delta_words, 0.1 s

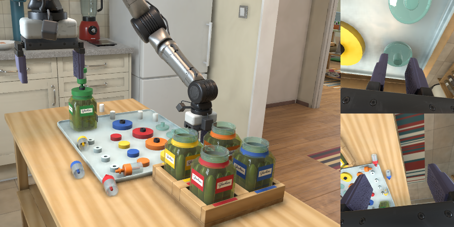R -225 166 713, 0 100 0, -87 0 -49, 94. L 116 480 1149, 0 100 -1, 87 0 49, 32. Base. Camera 1330, 1 32 95, 100 -4 0

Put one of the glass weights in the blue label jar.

R right 0 L down 14 close 22
